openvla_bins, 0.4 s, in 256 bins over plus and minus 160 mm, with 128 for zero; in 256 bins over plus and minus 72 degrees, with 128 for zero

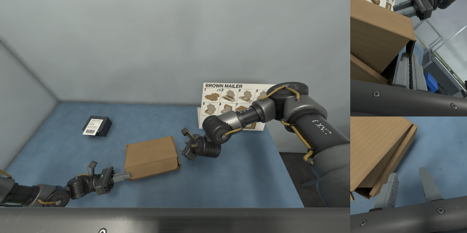R 50 155 677, -33 20 92, 55 -76 36, 36. L -213 265 602, 97 -18 14, 20 32 -93, 2. Base. Head 0 52. Camera 752, 0 -62 -79

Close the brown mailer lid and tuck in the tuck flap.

128 129 116 98 162 157 83 127 125 135 152 123 131 1 128 128 128 128 128
